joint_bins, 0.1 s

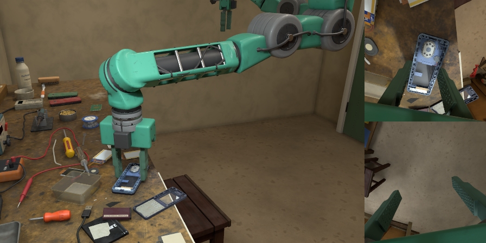R joints 25 -9 95 33 106 164 81, 444 -438 1006, 0 0 -100, 0 -100 0, 104. L joints 47 3 71 12 147 105 -159, 377 634 770, 0 -1 -100, -98 -19 0, 49. Torso joints 417. Base. Camera 32 1178 1160, 35 -86 -37, -93 -37 0

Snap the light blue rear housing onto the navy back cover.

128 128 128 128 128 128 128 255 128 127 128 128 128 128 128 99 128 128 128 128
